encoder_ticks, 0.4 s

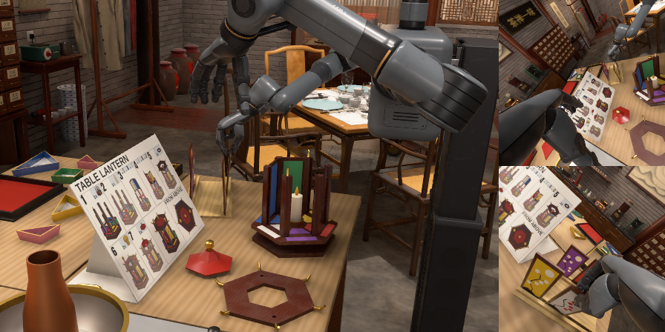R joints 44 69 -71 122 30 -55 69, 542 -153 176, 0 0 -100, 98 22 0, 0, tips 16 37 123, 24 52 124, 6 52 125, -13 40 61. L joints -44 83 71 115 120 -84 -25, 389 447 473, -1 1 -100, -76 65 1, 96, tips 17 13 122, 29 -105 124, 6 -107 124, -18 -107 121. Torso joints 784. Base. Camera 113 1440 712, 21 -92 -33, -97 -23 3
2554,2832,1246,3439,2384,1427,2829,0,16,37,123,24,52,124,6,52,125,-13,40,61,1548,2998,2856,3362,3411,1095,1760,96,17,13,122,29,-105,124,6,-107,124,-18,-107,121,784,0,0,2048

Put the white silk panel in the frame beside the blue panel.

2696,2953,1255,3490,2715,1539,2492,0,22,72,104,23,36,116,6,34,113,-13,41,58,1551,3003,2860,3356,3414,1089,1762,96,17,13,122,29,-106,124,6,-106,125,-18,-107,121,779,0,0,2048
